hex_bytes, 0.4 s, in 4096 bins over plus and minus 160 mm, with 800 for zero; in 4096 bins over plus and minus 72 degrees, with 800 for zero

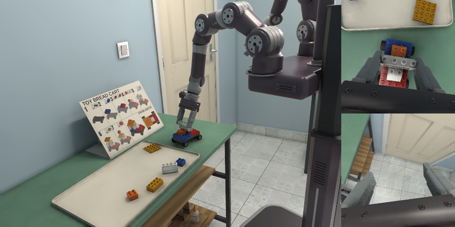R 421 228 1565, -54 73 42, 26 -34 91, 94. L 22 512 1211, -36 88 -31, -66 -1 75, 63. Base. Camera 611, -3 35 94, 100 9 0

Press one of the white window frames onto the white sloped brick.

7FF8018018008008000007CD7FB81D7FD8E380E705800800800
